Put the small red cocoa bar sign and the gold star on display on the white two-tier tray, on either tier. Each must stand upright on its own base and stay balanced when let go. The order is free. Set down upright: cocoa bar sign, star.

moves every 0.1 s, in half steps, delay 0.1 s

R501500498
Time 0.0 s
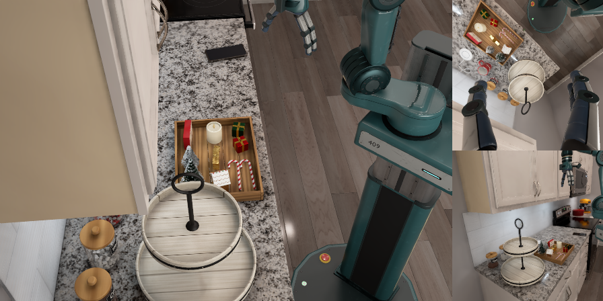C547 R532666491500600500575500434106t500437622i510562623m490562623e581638498

R501504498
R501516498e500518500
R503532499e500536500
R503546499e502546501
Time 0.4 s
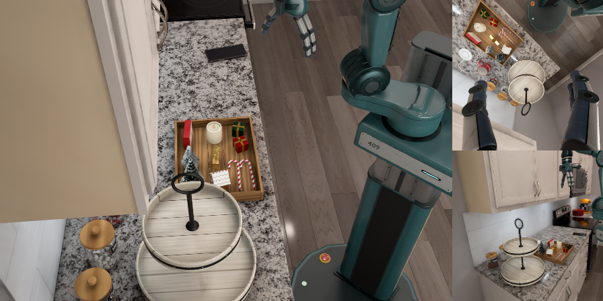C547 R532669491500600500575500434106t500437622i510562623m490562623e581641498

R501554498e506544502
R501552498e506542502
R501542498e502542501
R503540499e500542500
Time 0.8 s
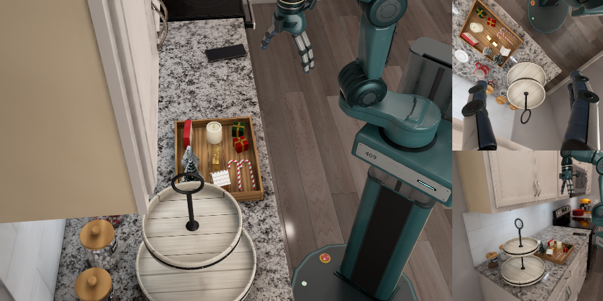C547 R532680491500600500575500434106t500437622i510562623m490562623e582651498

R503540499e498542499
R501536498e498542499
R502526496e493542497
R501512498
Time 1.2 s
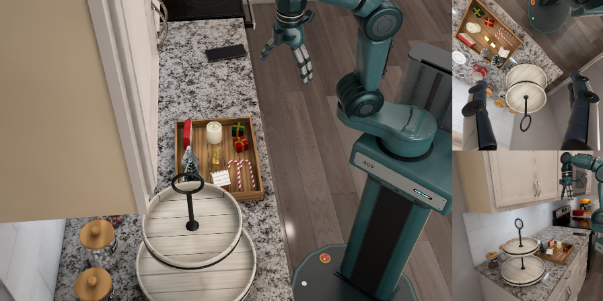C547 R532688491500600500575500434106t500437622i510562623m490562623e582659498

hold
R501500498
hold
hold
